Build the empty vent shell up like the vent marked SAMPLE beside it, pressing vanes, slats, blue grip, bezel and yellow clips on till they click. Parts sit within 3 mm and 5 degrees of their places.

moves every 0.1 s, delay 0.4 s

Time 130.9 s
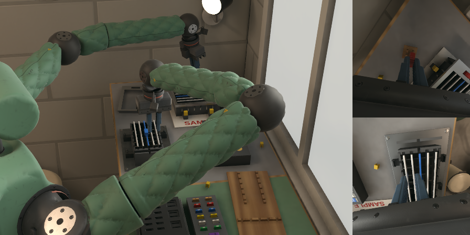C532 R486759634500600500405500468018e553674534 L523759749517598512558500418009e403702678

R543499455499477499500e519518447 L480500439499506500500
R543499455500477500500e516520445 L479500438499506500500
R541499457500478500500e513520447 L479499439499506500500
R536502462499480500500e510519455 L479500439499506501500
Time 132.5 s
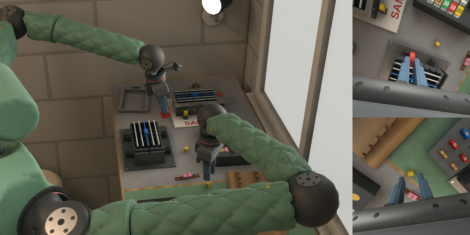C532 R529771590500600500458500409028e574695474 L493752656520598507529501404009e360682683

L486512460499504500500
L491517477500503501500
L495518490
L498511497
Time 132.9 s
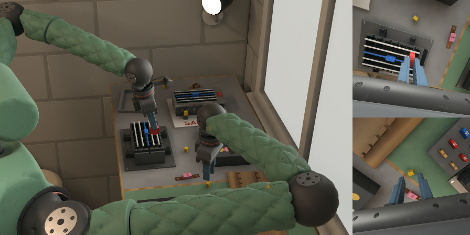C532 R529771590500600500458500409028e574695474 L484753628521598504520500402009e361678682

hold
L499499499500500499500
hold
hold
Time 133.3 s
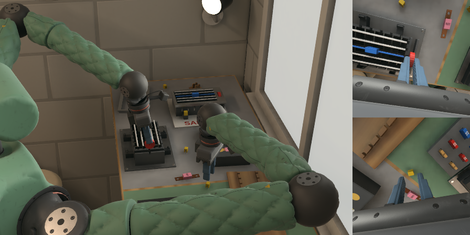C532 R529771590500600500458500409028e574694474 L481759620520598504516501401009e365679682

hold
hold
R498498501 L498498500
L497497500
R498499501
